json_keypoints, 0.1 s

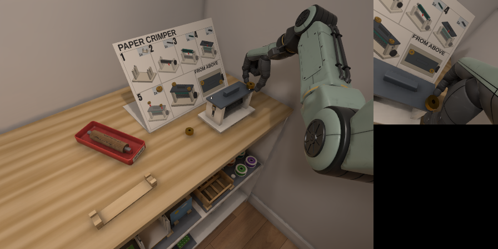R 726 -97 124, 0 0 -100, 93 36 0, 22, tips 19 27 149, 20 85 150, 8 52 88, -13 48 79. Base. Camera 123 191 513, 72 -7 -69, -8 -100 2
{"arm": {"points": [726.3, -98.0, 244.4, 706.9, -105.0, 124.4, 745.9, -89.8, 124.5], "thumb": [19.1, 27.5, 148.6], "index": [19.9, 85.1, 150.3], "middle": [8.4, 51.8, 88.1], "ring": [-13.3, 48.1, 79.1]}, "base": [0.0, 0.0, 0.000]}

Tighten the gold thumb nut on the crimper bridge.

{"arm": {"points": [714.4, -117.5, 244.1, 694.8, -124.5, 124.1, 733.9, -109.3, 124.1], "thumb": [19.1, 27.6, 148.6], "index": [19.9, 84.3, 150.2], "middle": [7.4, 52.7, 89.2], "ring": [-13.3, 48.1, 78.8]}, "base": [-0.1, 0.0, 0.000]}
